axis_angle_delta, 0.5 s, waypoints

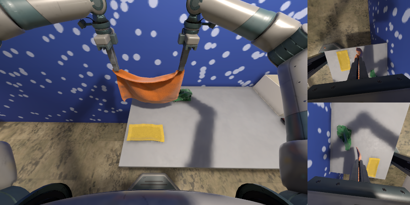R 642 -147 394, 0 3 -100, -100 0 0, 4. L 643 206 392, 0 -3 -100, 100 0 0, 4. Base. Head 0 49. Camera 135 1 690, 66 0 -75, 0 -100 0

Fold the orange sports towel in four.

right position: 0.0 -0.1 0.0; rotation: 0.34 0.94 0.02 0.1; gripper: 0.0
left position: 0.0 -0.1 0.0; rotation: 0.70 -0.56 -0.44 0.1; gripper: 0.0
base: 0.0 -5.6 0.0
head: 0.0 -0.1
